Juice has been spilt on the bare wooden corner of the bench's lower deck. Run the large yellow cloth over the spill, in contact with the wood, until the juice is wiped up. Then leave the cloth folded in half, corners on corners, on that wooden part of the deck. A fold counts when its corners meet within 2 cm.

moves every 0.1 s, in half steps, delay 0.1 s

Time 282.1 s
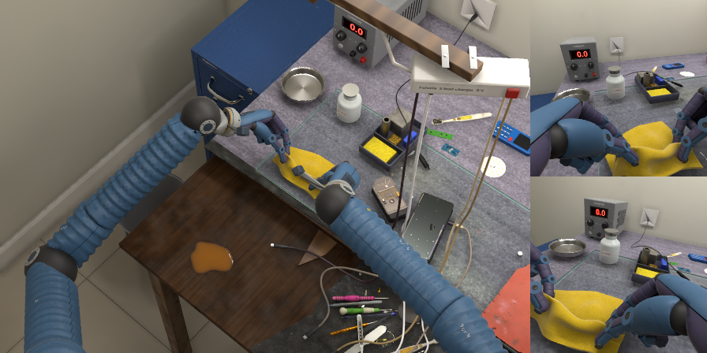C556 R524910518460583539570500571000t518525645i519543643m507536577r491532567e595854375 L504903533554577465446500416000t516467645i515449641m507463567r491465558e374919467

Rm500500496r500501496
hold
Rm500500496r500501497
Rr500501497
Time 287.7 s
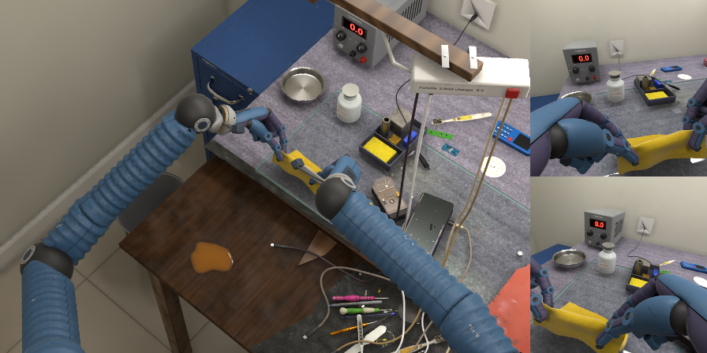C556 R524898514460583539570500571000t516525645i515543643m506537568r491536557e597846373 L501898531554577465446500416000t517467645i516449641m507463567r491465558e372918467

hold
hold
hold
hold
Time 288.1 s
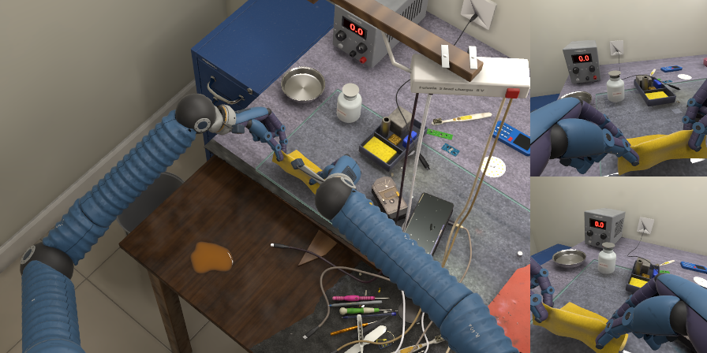C556 R524898514460583539570500571000t516525645i515543643m506537568r491536557e597846373 L501898531554577465446500416000t517467645i516449641m507463567r491465558e372918467

hold
hold
hold
hold
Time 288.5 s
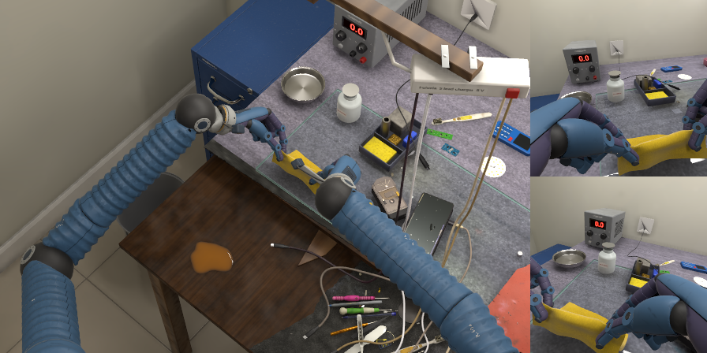C556 R524898514460583539570500571000t516525645i515543643m506537568r491536557e597846373 L501898531554577465446500416000t517467645i516449641m507463567r491465558e372918467

hold
hold
hold
hold
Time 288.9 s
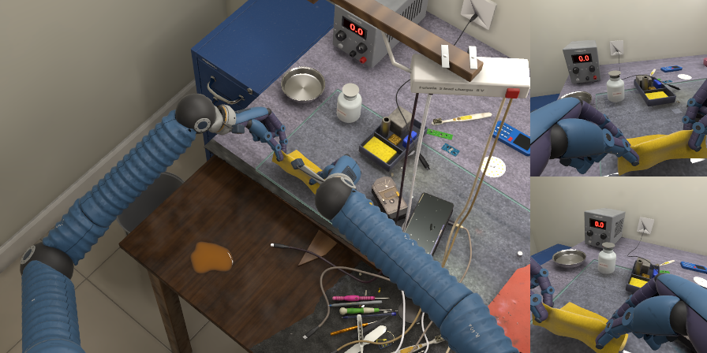C556 R524898514460583539570500571000t516525645i515543643m506537568r491536557e597846373 L501898531554577465446500416000t517467645i516449641m507463567r491465558e372918467

hold
hold
hold
hold
